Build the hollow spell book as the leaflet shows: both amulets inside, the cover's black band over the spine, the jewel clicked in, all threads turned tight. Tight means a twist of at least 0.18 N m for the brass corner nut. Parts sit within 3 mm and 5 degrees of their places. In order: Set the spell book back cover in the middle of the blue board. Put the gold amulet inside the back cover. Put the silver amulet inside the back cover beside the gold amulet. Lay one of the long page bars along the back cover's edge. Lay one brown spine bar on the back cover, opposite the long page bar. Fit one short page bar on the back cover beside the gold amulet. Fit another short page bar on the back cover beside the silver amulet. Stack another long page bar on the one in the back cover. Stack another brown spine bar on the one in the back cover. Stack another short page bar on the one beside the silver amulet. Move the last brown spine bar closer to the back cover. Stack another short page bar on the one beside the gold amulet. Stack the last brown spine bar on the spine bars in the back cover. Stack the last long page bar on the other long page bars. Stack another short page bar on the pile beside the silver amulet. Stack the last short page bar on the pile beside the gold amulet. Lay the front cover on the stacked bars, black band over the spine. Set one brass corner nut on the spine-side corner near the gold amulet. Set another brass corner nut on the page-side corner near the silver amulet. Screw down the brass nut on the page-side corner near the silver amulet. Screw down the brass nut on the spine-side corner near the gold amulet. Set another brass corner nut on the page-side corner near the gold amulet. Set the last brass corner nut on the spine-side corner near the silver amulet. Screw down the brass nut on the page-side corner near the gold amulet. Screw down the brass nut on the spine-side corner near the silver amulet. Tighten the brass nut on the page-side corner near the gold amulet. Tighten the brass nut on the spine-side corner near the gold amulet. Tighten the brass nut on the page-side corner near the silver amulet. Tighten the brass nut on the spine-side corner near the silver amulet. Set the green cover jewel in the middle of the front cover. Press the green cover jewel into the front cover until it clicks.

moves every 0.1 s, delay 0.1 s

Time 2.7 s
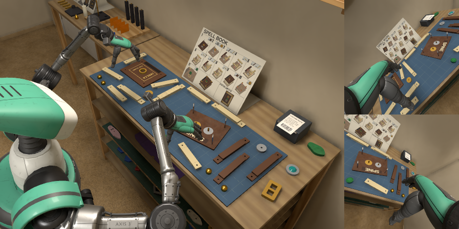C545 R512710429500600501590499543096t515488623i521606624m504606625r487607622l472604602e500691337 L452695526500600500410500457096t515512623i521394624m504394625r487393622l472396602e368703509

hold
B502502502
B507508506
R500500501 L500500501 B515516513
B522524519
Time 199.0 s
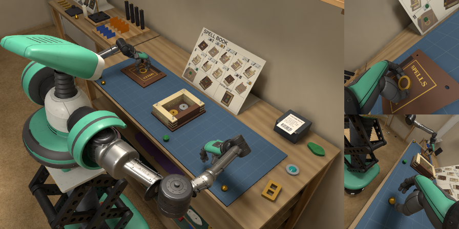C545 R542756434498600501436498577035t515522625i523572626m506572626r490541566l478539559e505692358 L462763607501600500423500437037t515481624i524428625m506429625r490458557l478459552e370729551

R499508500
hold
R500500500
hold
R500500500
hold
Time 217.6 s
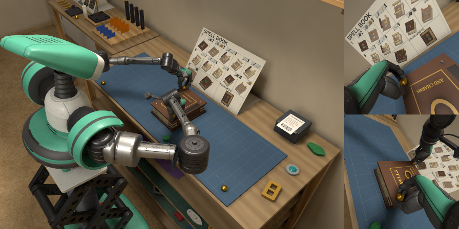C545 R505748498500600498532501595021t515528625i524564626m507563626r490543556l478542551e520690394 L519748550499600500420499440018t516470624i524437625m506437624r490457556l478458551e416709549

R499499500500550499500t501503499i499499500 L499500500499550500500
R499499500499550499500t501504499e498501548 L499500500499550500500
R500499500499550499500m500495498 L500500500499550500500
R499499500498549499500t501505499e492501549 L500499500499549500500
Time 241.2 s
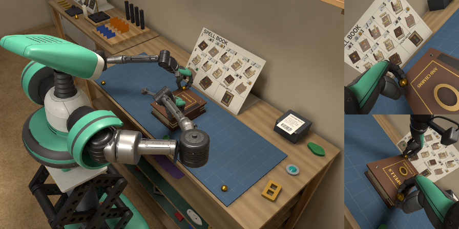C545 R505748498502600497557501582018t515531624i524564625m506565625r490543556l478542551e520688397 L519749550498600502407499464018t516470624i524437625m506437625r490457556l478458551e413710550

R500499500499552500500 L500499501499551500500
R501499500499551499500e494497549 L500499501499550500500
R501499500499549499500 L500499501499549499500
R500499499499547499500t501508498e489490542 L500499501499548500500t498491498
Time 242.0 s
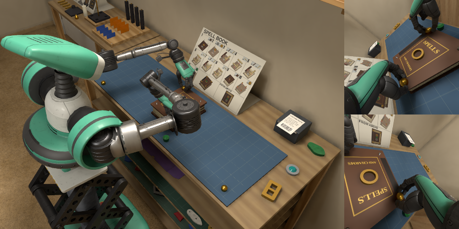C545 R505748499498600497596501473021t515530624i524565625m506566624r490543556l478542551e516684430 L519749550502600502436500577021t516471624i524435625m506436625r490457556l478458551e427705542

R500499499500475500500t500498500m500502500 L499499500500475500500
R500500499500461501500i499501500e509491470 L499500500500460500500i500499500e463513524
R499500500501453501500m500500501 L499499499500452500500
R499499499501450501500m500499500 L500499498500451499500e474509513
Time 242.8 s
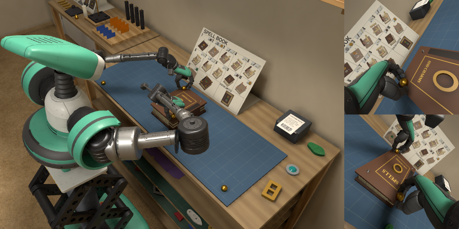C545 R505749498501600496563502578024t515528624i523567625m506567625r490543556l478542551e520681405 L519749550499600502404500471024t516472624i524434625m506434625r490457556l478458551e411711551

R500499499501452501500t500499500 L500499500500451500500r500501503
R500499500502456501500l500500501 L500499500501456500500r500500502
R500499501502460501500e499501494 L501499500501459500500r500500502
R500499501502461501500 L500500500500460501500r500500502l500500501
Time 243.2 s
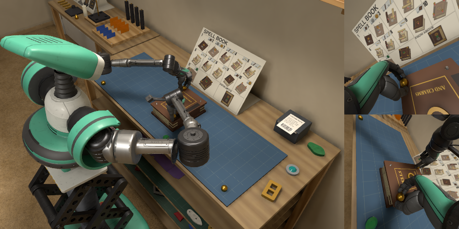C545 R505749498503600498499502600025t515527624i523567625m506567625r490542558l478541553e520682394 L519749550499600501444500417025t515474624i524434625m506433625r490459561l479460556e420711546

R501499501501460501500r500500502l501499502e502520505 L500499500500460501500e532491474
R500501500501462501500t500503500i500497500m501498501r500498508l501498507 L499501499500462501500t499500500i500502500m501503500r500501505l500501503
R500500500501469501500t500501500i500496500m501496501 L500500499500469501500t500498500i499500500m501500500r500501504
R500498500501480500500i501500500m500501500 L500499499500481501500t500493499i499502500m500502500r500500501l501500501
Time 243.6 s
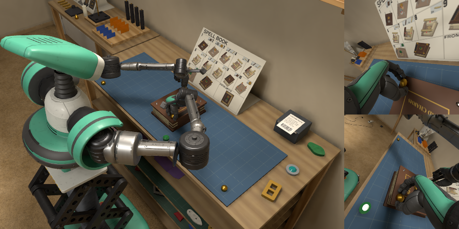C545 R505749498503600501447501585024t515527625i523565625m506566625r490541563l479539557e520688396 L519749550499600500497500400025t515474624i524435625m506435625r490459564l478461558e432708535

R499499500500497500500t500505499i500499499m500500499r500500501l500501500 L499499500500498501500t501488497i499504499m500504498r500500497l501499497
R499500500499514500500t500509498i500498499m500499499r500500497l501500497 L498499500500514500500
R499500500499528499500m500498499l501500497 L498500501500528500500t501490497i500504499m500505498r500500497
R499500500500537499500t501508498m500497499r500500497l501501497 L499499501500537500500t500491498r500500497l500500498e471504530
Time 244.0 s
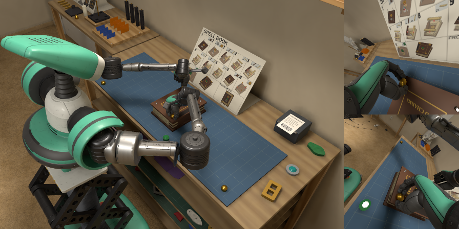C545 R505749498503600500450501586020t515530624i524564625m506566625r490540564l479539558e520689396 L519749550498600500493500400020t516470624i523436625m506435624r490460563l479460556e434708533

R499499500500541499500i499497499r500500497l501501497 L499499500500541500500l500500498
R499499500500541500500t501507498m500495498e499496496 L499499500500541500500t499491498m500504499r500500497l500499498
R500499500500541500500i499496499r500500497l500500498 L500499500499541500500r500499497l500499498
R500499500499545500500t502508498i499495499m499493498r500500497l500500498 L500499500499544500500
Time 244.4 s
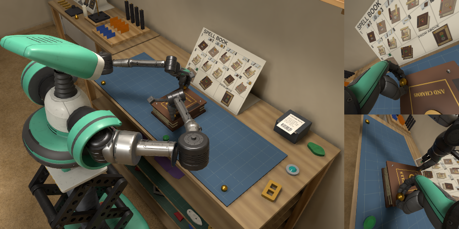C545 R505749498503600498506501600019t515531624i523564625m507566625r490540561l479540555e520685393 L519749550498600501439500421019t516470624i524436625m506436625r490459559l479460554e422710545

R500499500499548499500l500500498 L499499500500548500500r500499498l500499498
R500499500499551499500r500501498l500501498 L499499500500551500500
R500499500499552499500m500494498e500499544 L499499501499552500500
R500499500499552499500 L500500501499552500500t498491498r500499499
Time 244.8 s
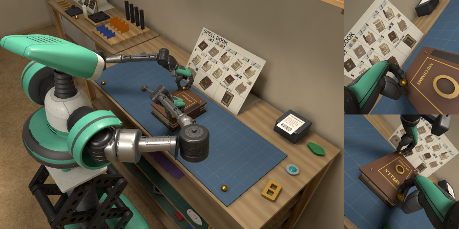C545 R505749498501600497570502572019t516531624i523564625m506565625r490541558l479540552e521686401 L519749550498600502402499480019t516470624i524436625m506436625r490458557l478459552e412710551

R500499499499551499500t500508498r499501499l500501499e494501549 L500499501499551499500
R500499499499550499500 L500499501499550499500
R499499499498548500500e489500543 L500499501500548500500t498492498r500499499
R499499499498540500500t500504499i500498499m500498499e489489534 L501499500500540500500t499497499i500502499m500502499
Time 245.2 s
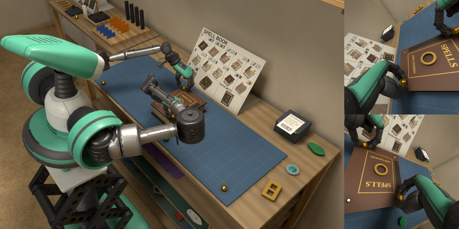C545 R505749499499600498600501506019t516531624i523564625m506565625r490541557l478542551e519687420 L519749550500600502414499551019t516469624i524436625m506436625r490458556l478459551e416709549

R499499499499528499500t500499500i500501500m500501500r501500501l500499500e490486525 L501499500499529499500t500501500i500501500m500501500r500501500
R499499499500516499500 L500499500499517499500t500501500i500499500m500499500r500501500
Rt500498500i500502500m500502500 L499499499500507500500t500502500m500498500
Rt500499500m500501500 Lt500501500
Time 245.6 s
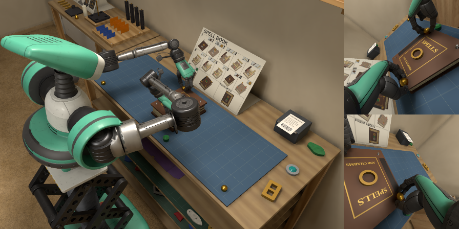C545 R505748499498600498595501470022t516529624i524565625m506567625r491541557l478541551e515683431 L519749550502600501438500579022t516471624i524434625m506435625r490458556l478459551e429704540

hold
Rm500499500
R500499500500496501500i499499500e500492498 L500500500500495500500
R500499500500488501500e500482494 L500500500500488500500
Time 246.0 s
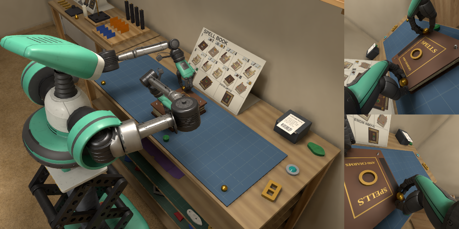C545 R504748499498600498596501471024t516529624i524567625m506567625r491541557l478541551e515683431 L519749550502600502438500578023t516472624i524434625m506433625r490458556l478459551e429703540

R500499500500475500500 L499500500500476500500
R500499500500461500500 L499499500500462500500
R499500499500453500500 L499500499500453499500
R500500499501451500500 L500499499500450499500
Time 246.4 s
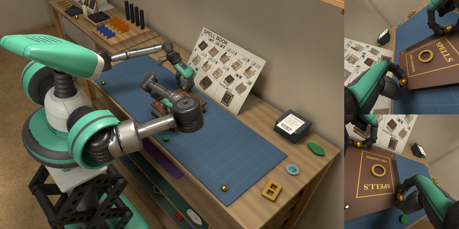C545 R505748499499600496599501514023t516528624i523566625m506567625r491541557l478541551e517678425 L519749550500600502411499545024t516472624i524433625m506433625r490458556l478459551e419708547

R500500499501450500500 L500499499500450500500e485507507
R500499499501449500500e504499453 L501500499500449500500
R500499499500449501500 L501500499500448499500
R500499500500449501500r500499501l501500501 L501499500501449499500i499500500
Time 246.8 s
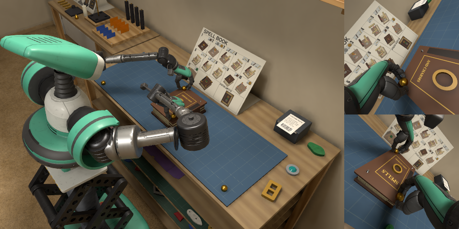C545 R505748498502600496564501577023t516528624i523566625m506567625r491541557l478541551e520678406 L519749550498600502404499473023t516472624i524434625m506433625r490458556l478459551e412711551

R500500500501452501500i501500500 L500500500501452500500
R500500499501457501500e499500482 L501499501501456500500
R501500500501461501500 L501499500500460501500i500501500e529495481
R501499501501463501500 L500500500500462501500e529489479
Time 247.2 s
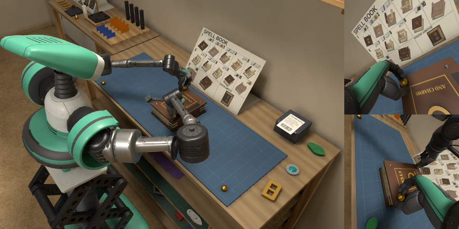C545 R505749498504600497508502600023t516528624i523566625m506567625r491541558l479541552e519678395 L519749550499600502436500423024t516473624i523434625m506433625r490458556l478459551e420712546

R501499501501463501500e503520500 L500499500500462501500
R500501500501462501500t499499500i500499500m500499500r499500507l500498507e504531506 L499501499500462501500t499499500r500502508l501502506
R501501499501467501500t499502500i500500501r499500508 L500500499500467501500i500499500r500502510l501502508
R501499500501476500500t500506499i500498500m500498499r499500505l500499505 L501498500501476501500t500494499i500501500m500502500r500501507
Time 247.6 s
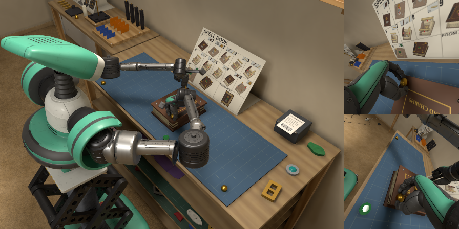C545 R505749498503600501449501586024t516527624i524566625m506566625r490540562l479539556e520685395 L519749550498600500493499400024t515473624i523435625m506433625r490460560l479460555e432709536

R499500500500493500500t500511498i499496499m500496499r500501498l500501499 L499500500500493501500t501490498i500503500m500504499r500499500l500499500
R498499501500509500500t500511497i499495498m500495498r500500497l501501497 L499500500500509500500t501488497i500505499m500504499r500500497l500500497
R499499501499523499500t500510497m500495498r500500497 L498500501500524500500r500500497l501500497
R499499501499534499500i500496499m500494498r500500497l501501498 L499500501500534500500t500489498i499505499m500504499r500500497l501499498e473505529
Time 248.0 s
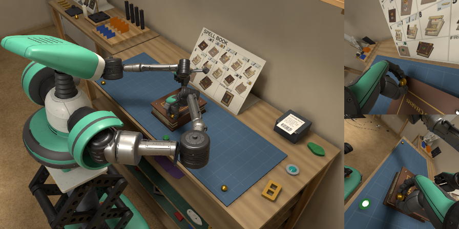C545 R505749498503600501447501585019t515531624i523564625m506565625r490541563l479540556e520688397 L519749550497600500497500400019t516470624i524436625m506435625r490460563l479460556e435708532

R499499500500539500500l500500498 L499500500499539500500m500505499r500500497l501499498
R499499500500539500500t502509498r500500497l500500498 L499500500499540500500l500500498
R499499500500539500500r500501497l500500498 L499500500500540500500t500490497r500500497l500500498
R500499500500541499500 L499500500500541500500
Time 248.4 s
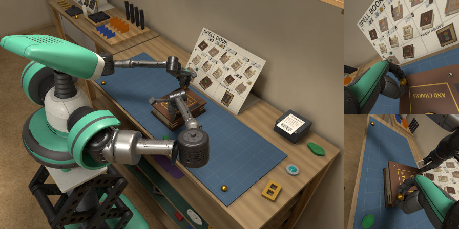C545 R505749498504600499499501600019t515531624i524564625m507565625r490541559l479540554e520682393 L519749550497600501444500417019t516470625i523436625m507436625r491460560l479460554e423710543

R500499500500544499500r500501498l500501498 L499500500499545500500l500499498e474500518
R500499500499548499500 L499500500499548500500r499499498
R500499500499551500500i499495499m499493498r500501498 L499500500499551500500
R500499500500552500500 L500500500499552500500
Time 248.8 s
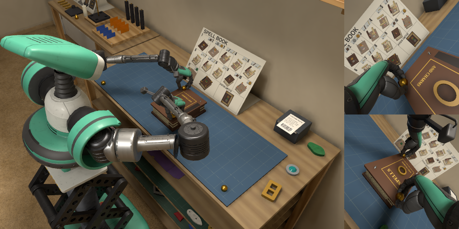C545 R505749498502600497553501585019t516531624i524564625m507566625r490542557l478541552e520682400 L519749550498600502408499460019t516470624i523436625m507436625r490460557l479459552e413710550

R500499500499551499500e496500547 L500500500499551499500t499491497r500498499l500499499
R500499499499550499500 L500500500499550499500
R500499499499549500500 L500500500499549500500
R500500499499546500500t501507498i499497499m500496498l500501500e489501539 L500499500499547500500t499493498i500503499m500503499
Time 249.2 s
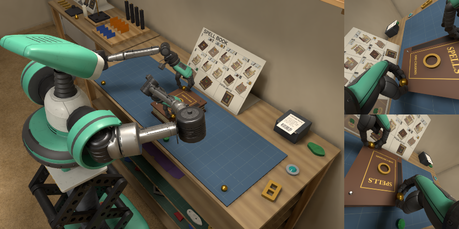C545 R505748499500600497597501526018t516531624i524564625m506565625r490542556l478541551e519683418 L519749550500600503406499533019t516470624i523436625m507436625r490458556l478458551e414710550

R500499499499536500500t500502500i500499500m500499500l500501500e489492531 L501499500499537499500t500497500i500501500m500501500
R500499499499522500500t499500500i500501500m500501500l500499500e492490519 L500499499500523499500t500501500i500499500m500499500r500501500
R499499499499504500500t499499500i500501500m500502500l500499500 L500499499500505500500t500501500m500498500
R499499499500487500500t500499500i500502500m500502500 L500499499500488500500t500502500i500498500m500498500
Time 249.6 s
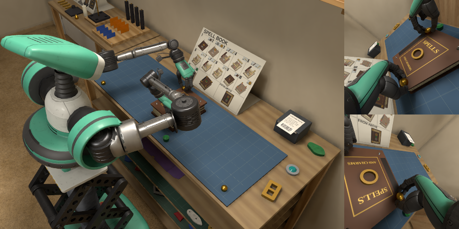C545 R505749499498600497596501473021t516530625i524565626m506566625r490542556l478541551e515682431 L519749550502600502436500577021t516471624i524435626m507435625r490458556l478458551e427705541

R500499499500470500500t500499500m500502500e506490479 L499499500501470500500m500498500
R499499500500457500500t500499500i500501500m500501500 L499500499501457500500
R499499500501452500500 L499500499500452499500
R500500499501450501500m500499500 L500501498499451499500e478511511
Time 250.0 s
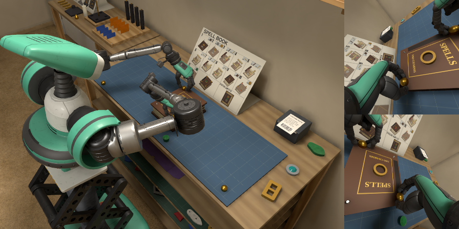C545 R505748499500600496598501521024t516528624i524567626m506568625r490542556l478541551e517678423 L519749550500600503408499538025t516472624i524433626m507433625r490458556l478458551e417709548

R500500499500449501500 L501500499500449499500i499500500
R500500500500448500500t500499500r500500501l501500501 L501500499500448500500
R500500500501449500500r500499502 L501500501500448500500
R500500499501450501500l501500502e499503464 L501500500501449500500
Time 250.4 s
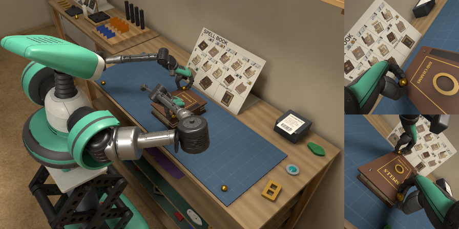C545 R505748498503600496558502582024t516528624i524567626m506567625r490542557l478541552e520679404 L519749550498600502406499466025t516473624i523433625m507433625r490458556l478458551e412712551

R500500499501453501500r500499502 L500500500501453500500
R500500500501458501500 L500500501501457500500
R500500500501461501500r500500501l500499501 L500500500500460501500r500500502l500501501e529493480
R500500501501461501500 L500499500500461501500
